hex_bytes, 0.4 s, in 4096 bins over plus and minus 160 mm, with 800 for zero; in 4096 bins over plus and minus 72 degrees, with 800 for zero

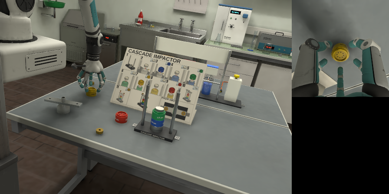R -223 477 1189, 0 100 0, 32 0 95, 81, tips 0 -48 146, 46 -15 146, 29 39 146, -29 39 146, -46 -15 146. Base. Camera 522, 5 38 92, 99 -14 0

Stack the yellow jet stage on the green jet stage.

7FB7FB8CD800800800A4780082B8017B680F8017DA7CD8018267BB80184B815801800800800
